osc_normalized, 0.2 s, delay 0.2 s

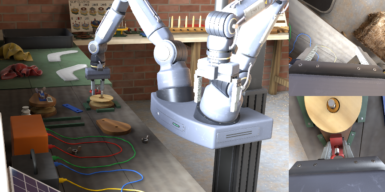R 232 -578 40, 0 0 -100, 99 -16 0, 30. L 259 400 287, 0 0 -100, -39 92 0, 110. Base. Camera 1042 1470 695, -44 -85 -29, -89 45 3

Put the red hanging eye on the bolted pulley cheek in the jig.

[0.000, 0.000, 0.000, 0.003, 0.002, 0.001, 0.20, 0.000, 0.000, 0.000, 0.000, 0.000, 0.000, -1.00, 0.000, 0.000, 0.000]
